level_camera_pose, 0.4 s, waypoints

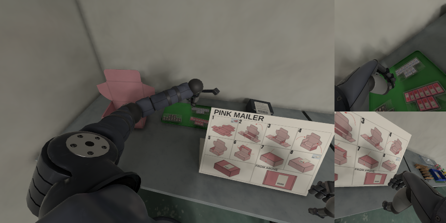R 438 453 93, -7 99 7, 70 0 72, 46, tips 14 16 124, 21 77 125, 3 78 125, -12 78 122, -27 80 109. L 160 510 601, 0 100 0, -17 0 -99, 0, tips 15 -39 124, 23 -50 125, 6 -52 124, -10 -40 63, -21 -40 57. Base. Head 44 43. Camera 596, 0 68 73, 100 0 0
R610613273493599507570500572046t500500500i500500500m500500500r500500500l500500500 L540628400500600500483500401000t500500500i500500500m500500500r500500500l500500500 B500500500 E500500

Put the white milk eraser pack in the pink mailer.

R610613273493599508570500572046m500499500l500501500 L543628401500600500482500402020t500511500i500484501m500487501r500500503l500501502 E499500
